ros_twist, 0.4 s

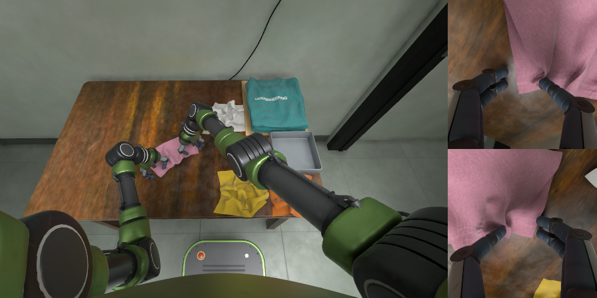R 578 146 18, 1 -2 -100, 54 -84 2, 47, tips 0 -34 145, 12 30 147, -12 29 146. L 470 299 18, -1 1 -100, 60 -80 -2, 48, tips 0 35 145, 12 -29 147, -12 -30 147. Base. Head 0 60. Camera 99 1 859, 50 0 -87, 0 -100 0

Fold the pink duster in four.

right_twist: {linear: {x: 0.008, y: -0.014, z: -0.002}, angular: {x: 0.00, y: 0.01, z: -0.04}}
right_gripper: {position: 0.050}
right_thumb: {thumb_x: 0.000, thumb_y: 0.006, thumb_z: 0.001}
right_index: {index_x: 0.000, index_y: 0.000, index_z: 0.000}
right_middle: {middle_x: 0.000, middle_y: 0.000, middle_z: 0.000}
left_twist: {linear: {x: -0.009, y: 0.012, z: -0.001}, angular: {x: 0.00, y: 0.00, z: 0.00}}
left_gripper: {position: 0.050}
left_thumb: {thumb_x: 0.000, thumb_y: -0.004, thumb_z: 0.001}
left_index: {index_x: 0.000, index_y: 0.000, index_z: 0.000}
left_middle: {middle_x: 0.000, middle_y: 0.000, middle_z: 0.000}
cmd_vel: {linear: {x: 0.000, y: 0.000}, angular: {z: 0.000}}
head: {pan: 0.00, tilt: 0.00}
